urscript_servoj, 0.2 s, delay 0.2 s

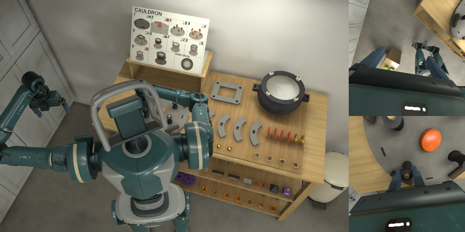R joints 65 10 -82 74 66 -85 85, 483 -2 75, 0 2 -100, -38 -92 -2, 29. L joints 137 84 -103 122 -66 115 -137, 299 364 403, 0 0 -100, 0 -100 0, 110. Torso joints 466. Base. Camera -483 -111 1469, 55 -3 -84, -10 -99 -4
servoj([1.1294, 0.1789, -1.4311, 1.2942, 1.1448, -1.4834, 1.4887]) # right
rq_move(189) # right
servoj([2.3909, 1.4575, -1.8047, 2.1330, -1.1597, 2.0041, -2.3839]) # left
rq_move(0) # left
set_torso([0.466])
set_base([0.000, 0.000, 0.0000])

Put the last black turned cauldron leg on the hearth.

servoj([1.1186, 0.1742, -1.4364, 1.2781, 1.1365, -1.4724, 1.4811]) # right
rq_move(254) # right
servoj([2.3903, 1.4564, -1.8052, 2.1319, -1.1600, 2.0035, -2.3843]) # left
set_base([0.000, 0.000, -0.0001])
